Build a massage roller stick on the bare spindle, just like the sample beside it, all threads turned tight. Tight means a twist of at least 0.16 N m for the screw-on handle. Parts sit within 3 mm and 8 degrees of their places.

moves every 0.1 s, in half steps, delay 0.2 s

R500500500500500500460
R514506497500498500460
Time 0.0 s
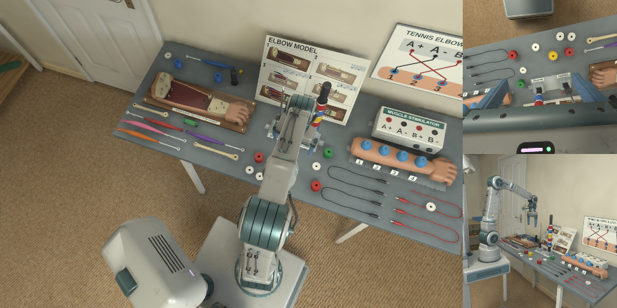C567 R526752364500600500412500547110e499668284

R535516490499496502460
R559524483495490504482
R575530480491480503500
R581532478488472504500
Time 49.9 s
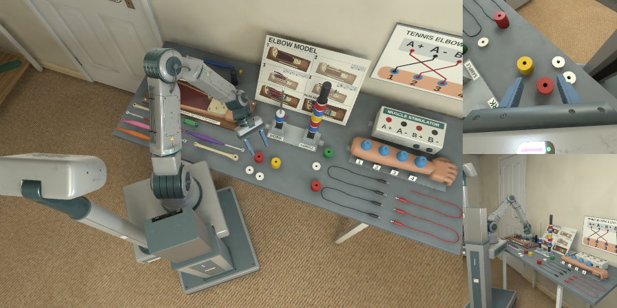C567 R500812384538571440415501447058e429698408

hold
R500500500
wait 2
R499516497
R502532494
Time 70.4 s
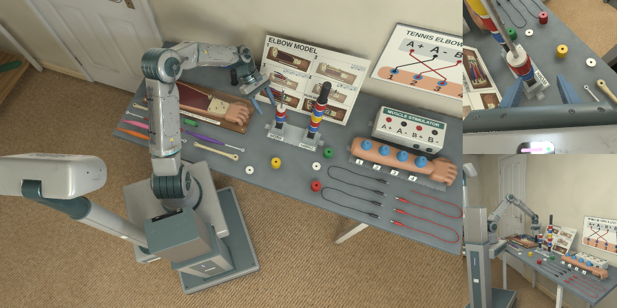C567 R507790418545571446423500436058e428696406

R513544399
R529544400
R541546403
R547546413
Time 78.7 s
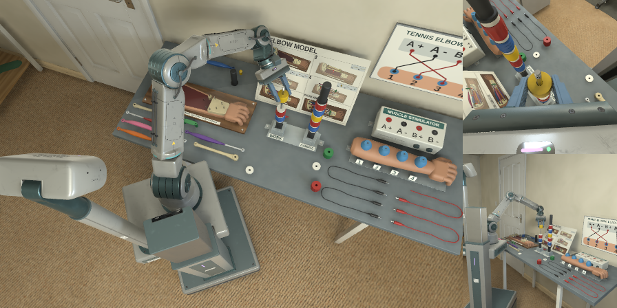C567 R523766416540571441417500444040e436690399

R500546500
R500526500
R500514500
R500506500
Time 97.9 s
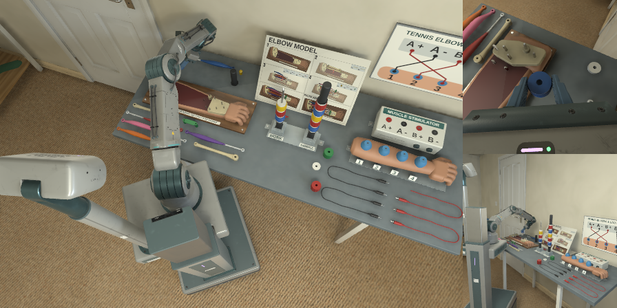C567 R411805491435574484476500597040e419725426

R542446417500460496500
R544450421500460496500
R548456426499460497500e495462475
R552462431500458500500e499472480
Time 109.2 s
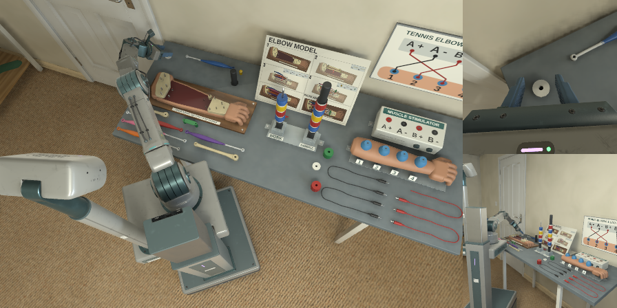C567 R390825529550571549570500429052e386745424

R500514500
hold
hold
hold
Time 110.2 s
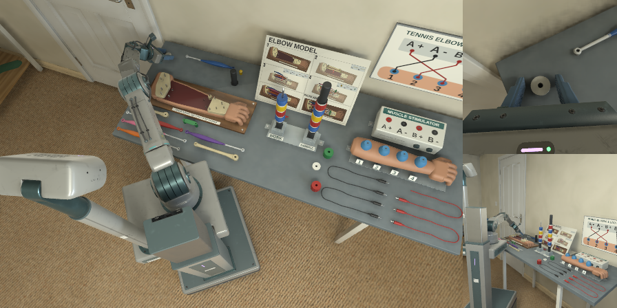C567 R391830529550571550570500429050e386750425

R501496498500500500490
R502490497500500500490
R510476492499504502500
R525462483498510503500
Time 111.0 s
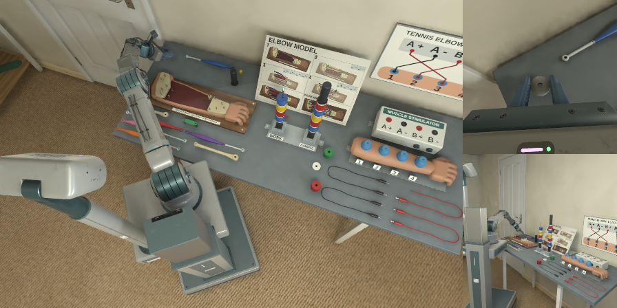C567 R396823526552573545565501424032e388740424

R589448436493536510500
R587452435495536508500
R586454437495536508500
R587452435496536507500
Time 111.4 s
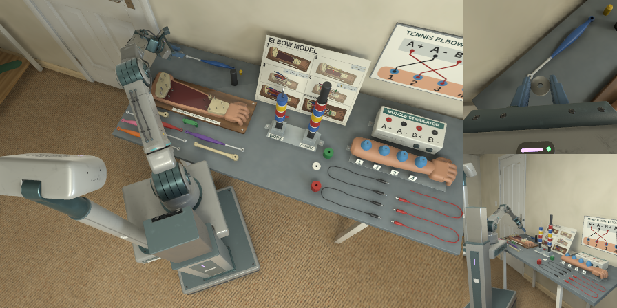C567 R413811514555578530546501411032e395723420

R586450434498536506500
R582450432500536504500
R581448431498534503500
R581448431497534501500
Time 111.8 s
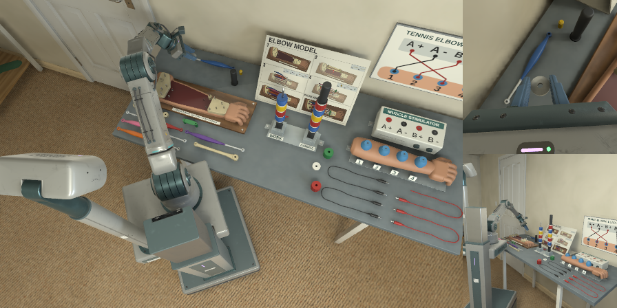C567 R431801500557581514522501403032e404710415

R579448430498534499500
R577448429500532500500
R580448428500530500500
R580450428498530499500
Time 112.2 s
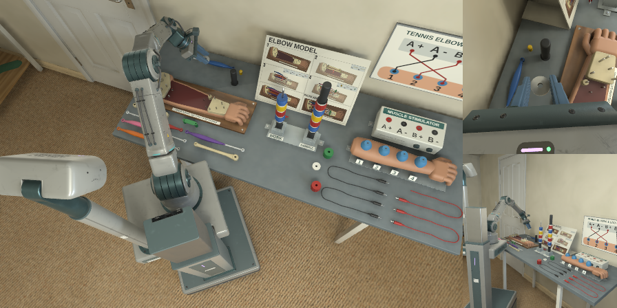C567 R448790486557582499498500400032e411699409

R579450430498532499500
R578450431499532497500
R581450431498532496500
R579450430496532495500
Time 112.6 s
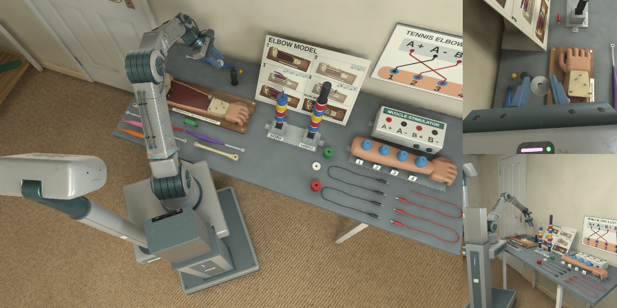C567 R465779471556582486476500403032e418691401

R579450430496532495500
R580450428497534493500
R579450430495534492500
R577450429495536492500
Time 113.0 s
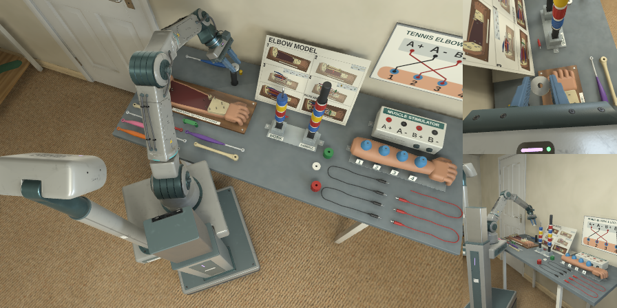C567 R482769456553580472454500411032e424686396

R577448429493536493500
R577448429493534493500
R574452434493530493500
R568456439494526494500
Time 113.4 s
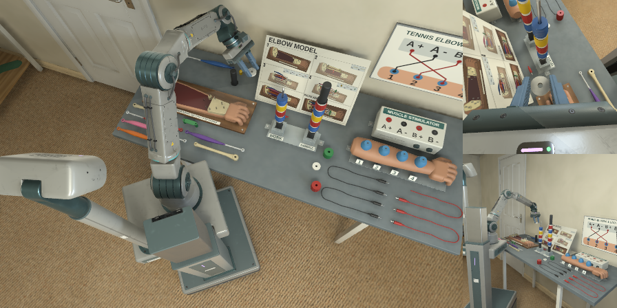C567 R498758441548576456433500426032e430685393

R557462449493520496500
R548468459495514497500
R536476471497508498500
R523484479
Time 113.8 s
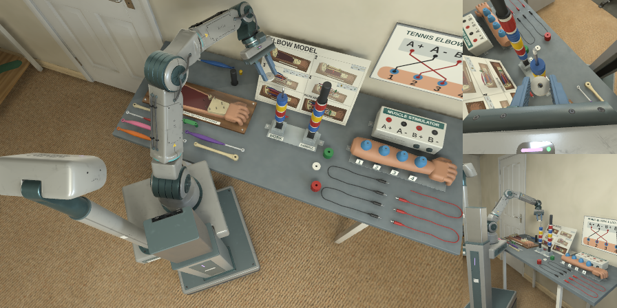C567 R513748428541572444420500440032e436685393

R512492489500502500500
hold
hold
R499500502
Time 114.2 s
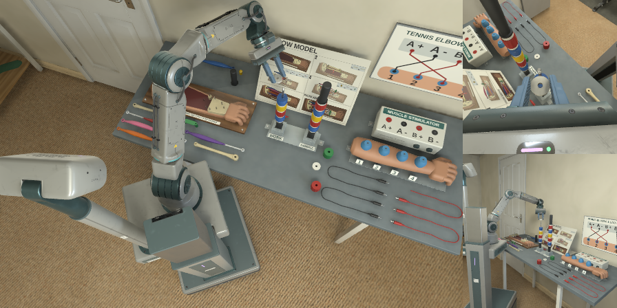C567 R518745423540571442417500444032e438685392

hold
R509500508
R526500519
R535500523
R530500520
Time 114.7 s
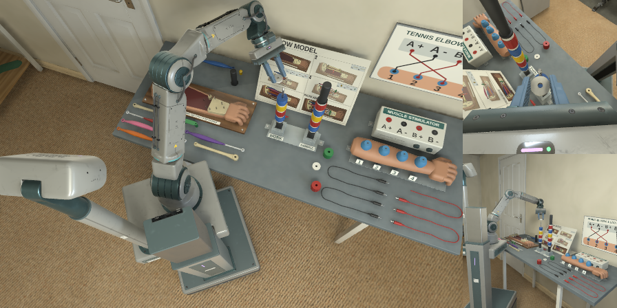C567 R519745424540571442417500444032e439686393

R517500511
R507500504
hold
hold
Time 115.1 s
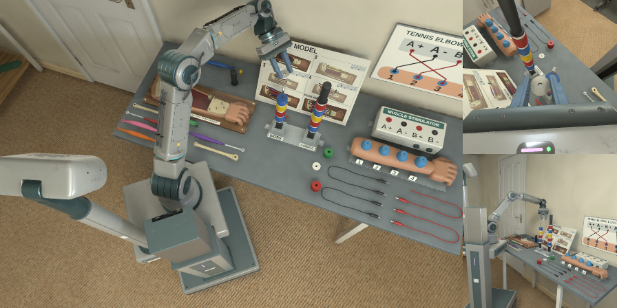C567 R525745428539571442417500444032e443690397

hold
R497498479
R493496460
R493496452
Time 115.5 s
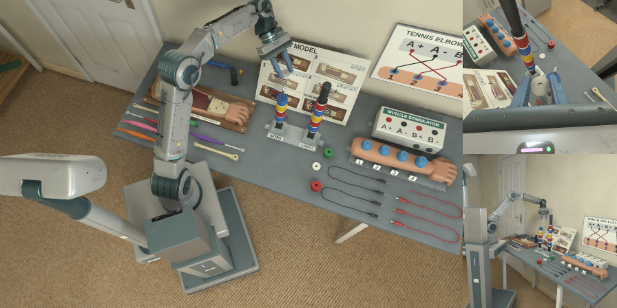C567 R525745428539571442417500444032e443690397

R494500458
R496504469
R496504476
R497504486
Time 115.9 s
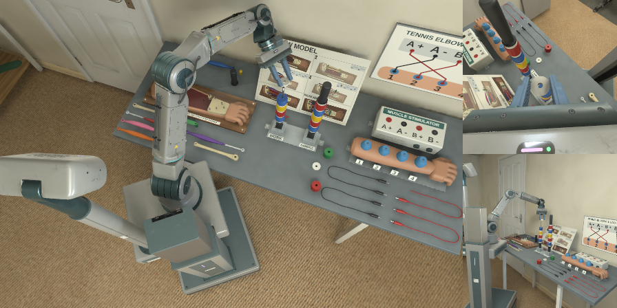C567 R524745419539571442417500444032e441685391

R499506494
R500506500
R500508500
R500510500
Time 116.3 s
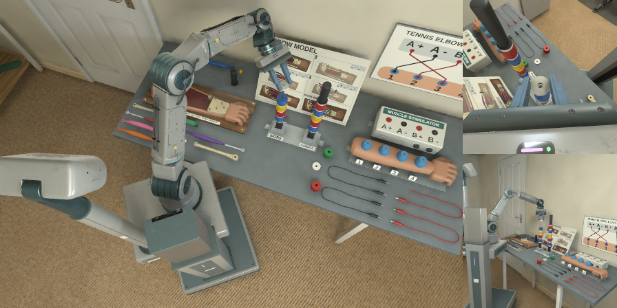C567 R523746416539571442417500444032e440683389

R500512500
R500508500
hold
hold
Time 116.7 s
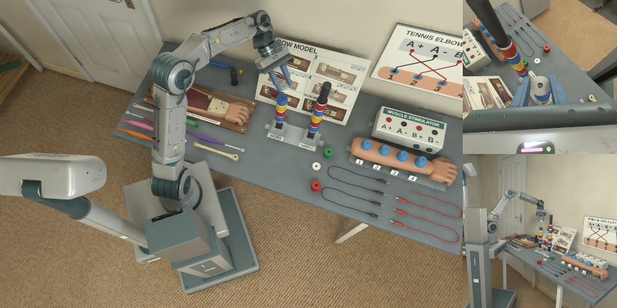C567 R523748416539571442417500444032e440684389

R501504498508500505500
R502510497515500510500
R503514495512500508500
R501522498
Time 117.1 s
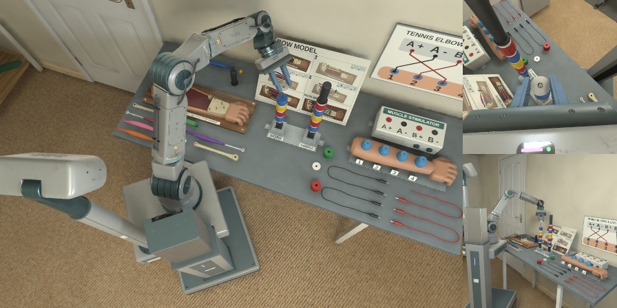C567 R523748416538574444417500444032e440683389

R498532503495500497500
R498540503488500492500e489520531
R498544503488500492500
R499544502493500493500
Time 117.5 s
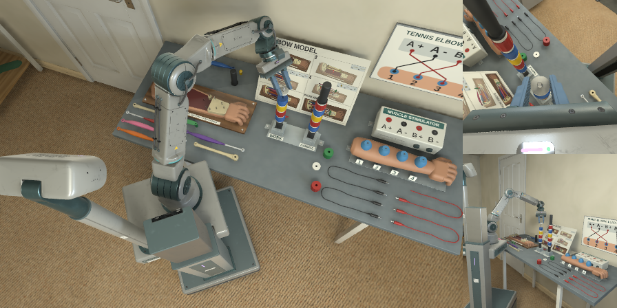C567 R523754416537575445417500444032e441683388

R500534500
R500522500500500500500
hold
hold
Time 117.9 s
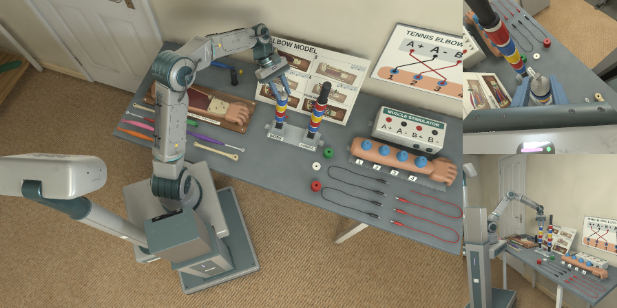C567 R523762416540571442417501444032e440687394

hold
R500502500500500500526
hold
hold
hold
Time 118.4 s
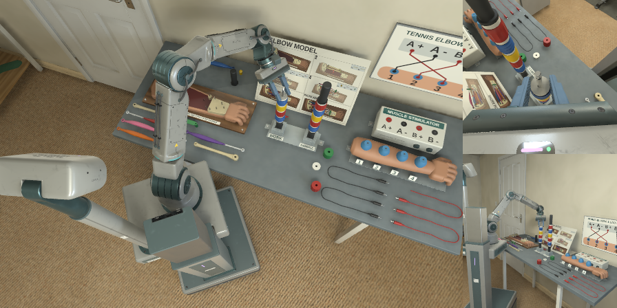C567 R523763416540571442417500444044e440687394

R493498510
R479498529
R471500538
R475498531
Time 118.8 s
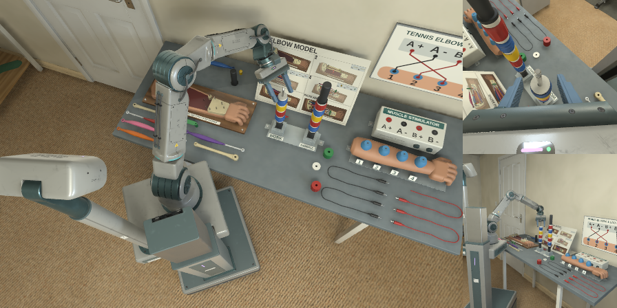C567 R522763417539571442417500444058e440688395

R479496515500498500500
R478494505
R469490489500496500500
R459486468502494501500
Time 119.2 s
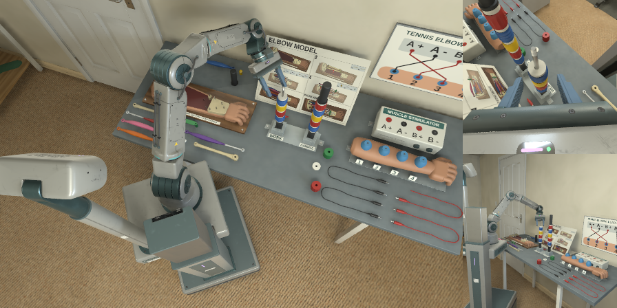C567 R517762423540571442418500443058e438689397

R457486441502492501500
R462494418502490501500
R482512407500492500500
R504528402500494500500
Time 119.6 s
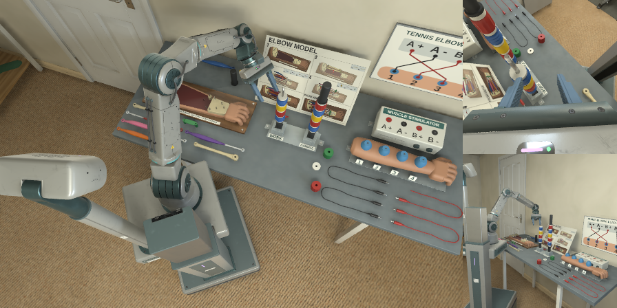C567 R509760415543571445420501439058e433682388

R522540407
R536548411
R543552418497500498500
R550554423495500497500
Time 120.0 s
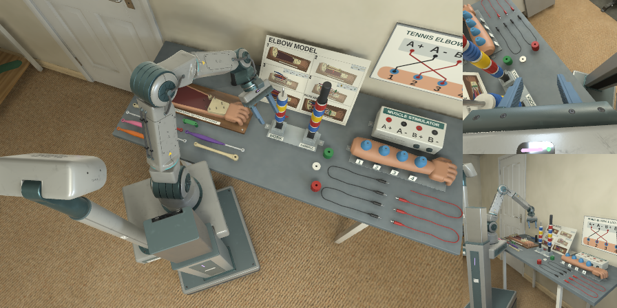C567 R510766395545572447423501436058e431675375

R555556426493500496500
R558556428494500494500
R562558433494500494500
R564558439495502497500
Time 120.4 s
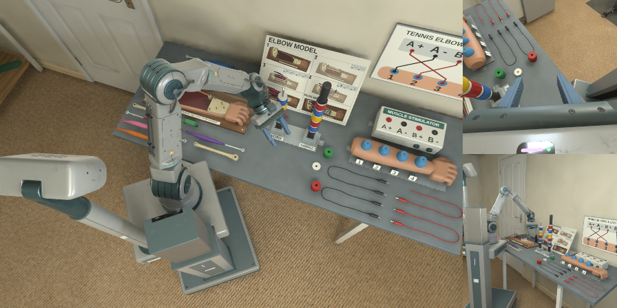C567 R521778378546568444423500436058e437677378

R567560444497504498500
R570562447
R569564449502504501500
R569566452505504503500
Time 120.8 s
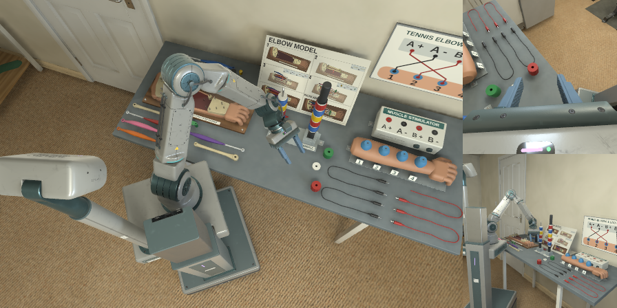C567 R535791365547566441421500438058e447685389

R565564454507504504500
R559560457507504504500
R549552465506504502500
R537544472504502500500
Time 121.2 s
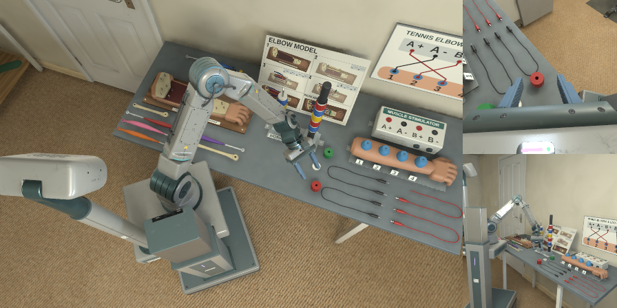C567 R549804355543569441420500441058e463696394

R523534479503502502500
R513520487502500501500
R505510492
hold
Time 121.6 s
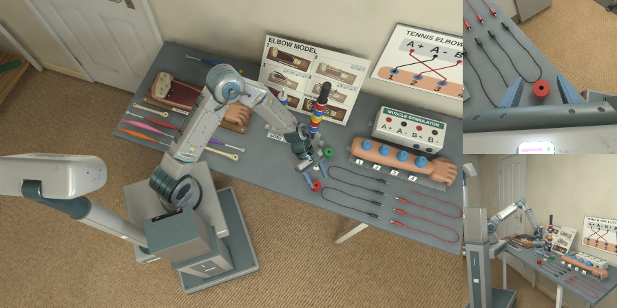C567 R556813349540571442418500443058e475704393

hold
hold
hold
R500516500
R500532500
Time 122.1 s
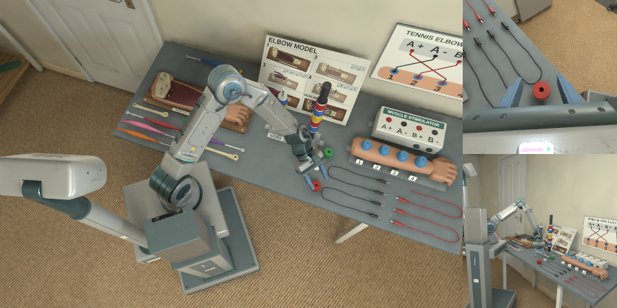C567 R556814349541571443419500442058e476705393

R500544500
R500544500
R500540500
R502534501
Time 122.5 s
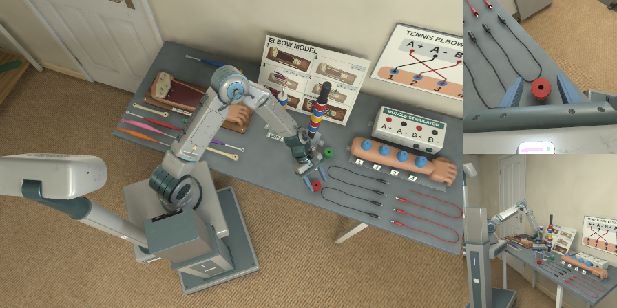C567 R556821349541571442418500442058e477710396

R500524500
R498516499
hold
R499502502
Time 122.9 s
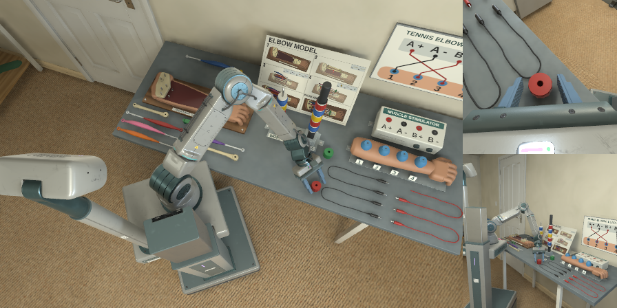C567 R556827349541571442418500442058e480716399

hold
hold
R500500500500500500460
R500500500500500500460
R500500500500500500460
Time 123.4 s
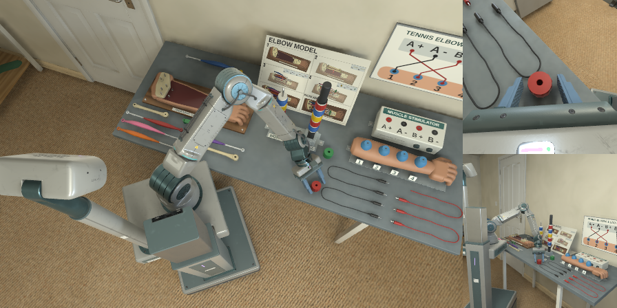C567 R556828349541571443419500442058e480717400

R500500500500500500490
R500498500500500500490
R499488502500500500490
R494476506502500501500
R484454518507498504500
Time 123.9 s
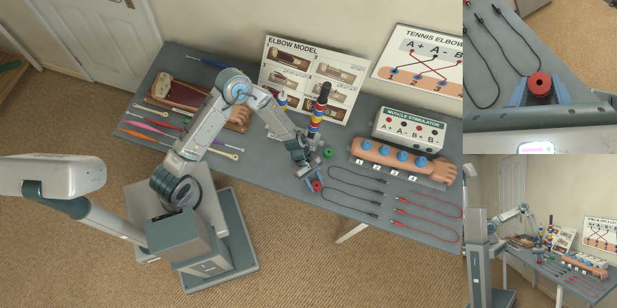C567 R556827349541571443419500442040e480717400

R472436532512498508500
R456424546514498511500
R445422555517496514500
R438422560519496515500
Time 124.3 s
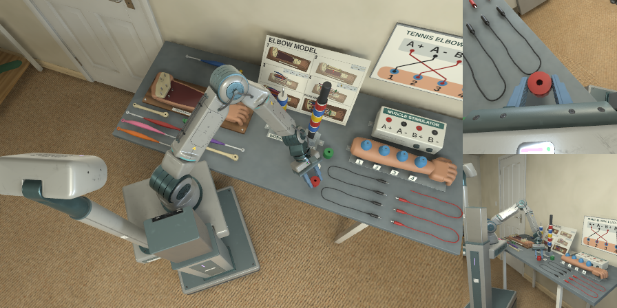C567 R553819353540574446419501441040e476706394

R433424559517496514500
R428426556516498513500
R425426554514498511500
R424426548509500508500
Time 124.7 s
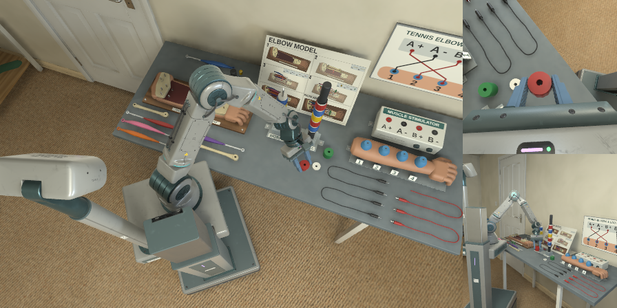C567 R541802364534584457421501439040e464686378

R421426544504500505500
R424426551499502502500
R431426555494502498500
R444428568492502495500
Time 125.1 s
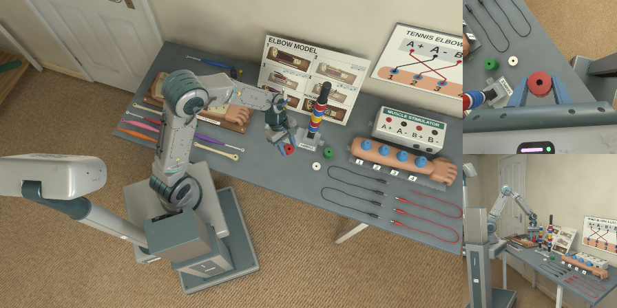C567 R525787375530588464421501438040e450675366

R453430577488502492500
R463434586487502491500
R472436591488502490500
R480438594488502490500
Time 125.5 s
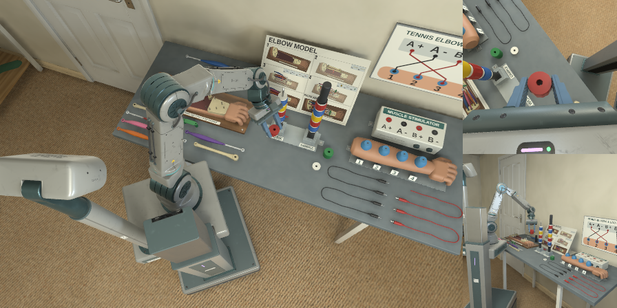C567 R512771388532585459421500439040e440672363

R486440596488502490500
R499442597485502490500
R513444594485502490500
R529452576488502492500
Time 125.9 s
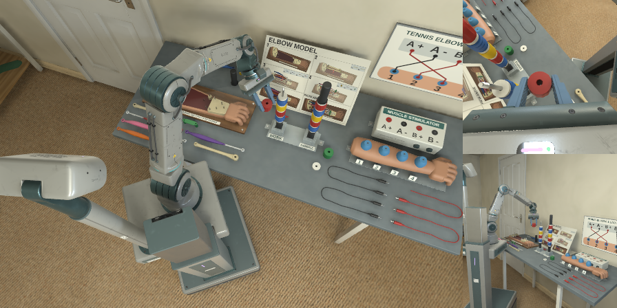C567 R508758408538579451420501440040e438674372

R543462552493504493500
R559468531496504495500
R562474519497504498500
R545480512498504499500
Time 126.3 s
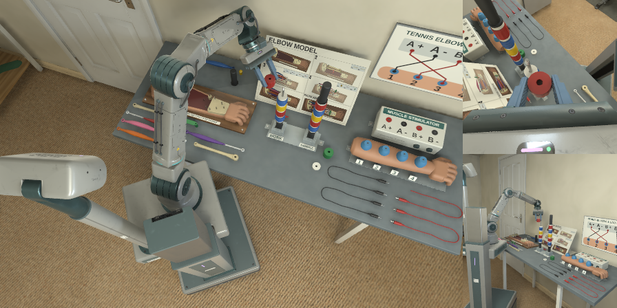C567 R513748424541572443419500442040e442682386

R521486509
R504490505
R500492504
R500494504
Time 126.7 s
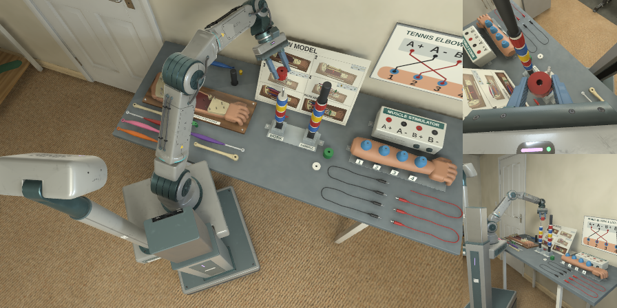C567 R522744428540571441417500444040e447687391

R500496504
R499498502
hold
hold
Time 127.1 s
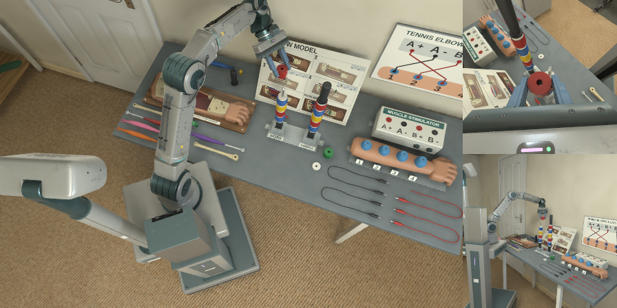C567 R522742428540571441417500444040e447687392

R501498479
R503496459
R505496451
R504500457502500501500
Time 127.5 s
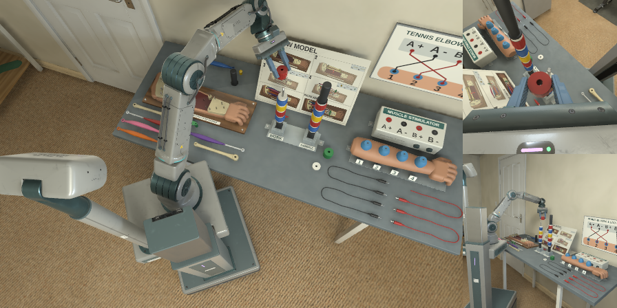C567 R522742426540570441417500444040e447687391

R503504469
R504504476
R501506487
R502506494
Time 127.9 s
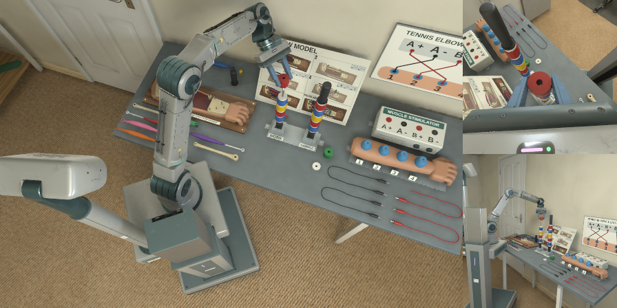C567 R523742418540571442417500444040e446682384

R499506497
R501508498
R500510500
R500512500
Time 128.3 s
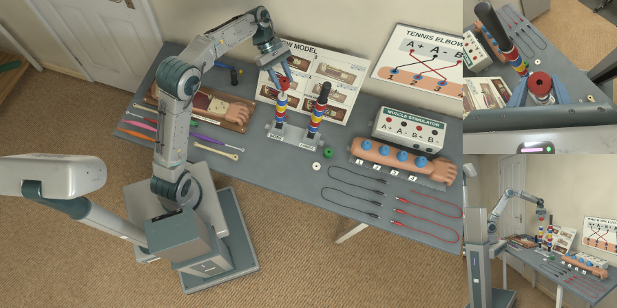C567 R523744416540571442417500444040e445681384

hold
hold
hold
R501504498503500502500
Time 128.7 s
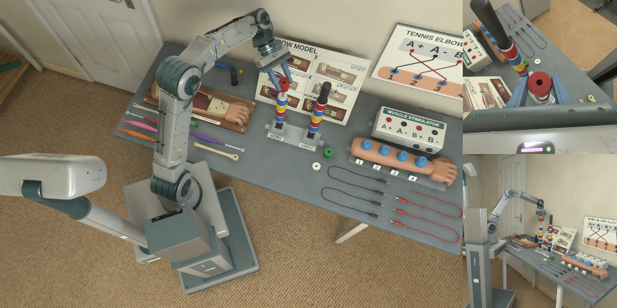C567 R523746416540571442417500444040e446682384

R502508497507500504500
R502514497
R500522500
R498530503498500499500
R498534503497500498500
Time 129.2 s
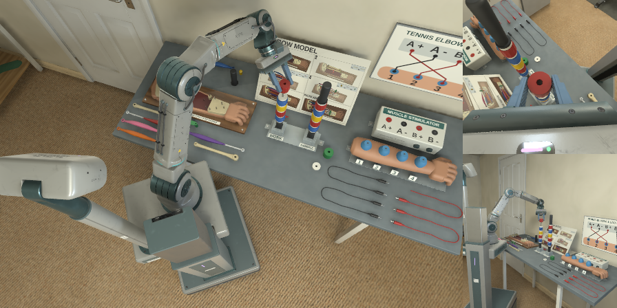C567 R523747416538574444417500444040e446681383

R499536502495500497500
R499538502
R499528502498500499500
R500516500
